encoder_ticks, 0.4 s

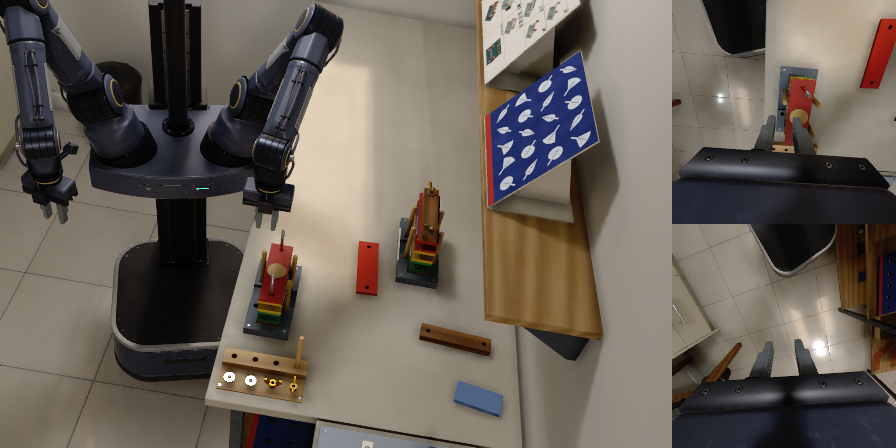R joints 2 10 -6 120 -25 50 36, 355 -283 206, 0 0 -100, 46 89 0, 30. L joints 6 21 16 105 -29 62 10, 429 202 242, 0 0 -100, 26 96 0, 24. Torso joints 570. Base. Camera 1623 23 1535, -66 19 -72, 15 98 13
2074,2163,1982,3417,1763,2614,2453,30,2113,2283,2235,3248,1713,2748,2166,24,570,0,0,2048

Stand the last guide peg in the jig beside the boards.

2092,2195,1961,3445,1746,2539,2481,30,2111,2286,2235,3246,1713,2749,2167,24,570,0,0,2048
